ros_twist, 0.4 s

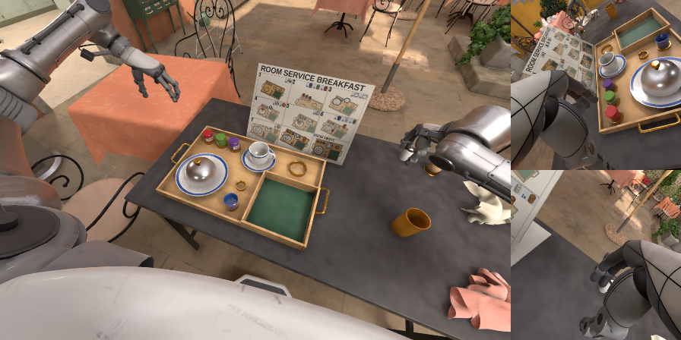R 651 -357 968, 0 0 -100, 100 -10 0, 55, tips 13 15 134, 25 87 135, 7 87 135, -11 44 72. L 628 491 1052, 0 0 -100, -16 99 0, 95, tips 10 5 134, 26 -106 136, 6 -107 135, -11 -44 71. Base. Head 14 54. Camera 126 19 1457, 56 14 -81, 25 -97 0

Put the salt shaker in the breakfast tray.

right_twist: {linear: {x: 0.168, y: -0.145, z: -0.026}, angular: {x: -0.02, y: 0.00, z: -0.24}}
right_gripper: {position: 0.055}
right_thumb: {thumb_x: 0.000, thumb_y: 0.000, thumb_z: 0.000}
right_index: {index_x: 0.000, index_y: 0.000, index_z: 0.000}
right_middle: {middle_x: 0.000, middle_y: 0.000, middle_z: 0.000}
right_ring: {ring_x: 0.000, ring_y: 0.000, ring_z: 0.000}
left_twist: {linear: {x: 0.000, y: 0.000, z: 0.000}, angular: {x: 0.00, y: 0.00, z: 0.00}}
left_gripper: {position: 0.095}
left_thumb: {thumb_x: 0.000, thumb_y: 0.000, thumb_z: 0.000}
left_index: {index_x: 0.000, index_y: 0.000, index_z: 0.000}
left_middle: {middle_x: 0.000, middle_y: 0.000, middle_z: 0.000}
left_ring: {ring_x: 0.000, ring_y: 0.000, ring_z: 0.000}
cmd_vel: {linear: {x: 0.000, y: 0.000}, angular: {z: 0.000}}
head: {pan: 0.00, tilt: 0.00}
